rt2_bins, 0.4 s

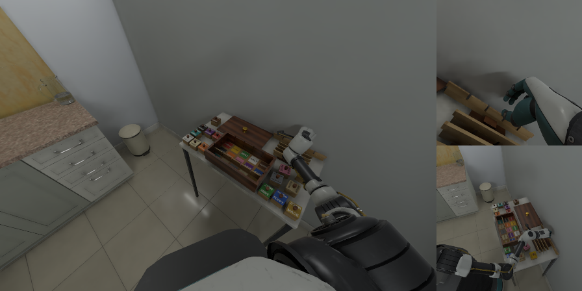R 457 -674 109, 23 -40 -89, 46 -76 46, 16, tips 15 31 125, 24 63 126, 6 63 125, -10 40 66, -21 39 60. Base. Camera 65 -34 699, 64 -23 -74, -35 -94 0

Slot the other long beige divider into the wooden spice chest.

0 133 111 102 124 126 127 213 128 128 128 128 128 128 128 128 128 128 128 128 128 128 128 128 128 128
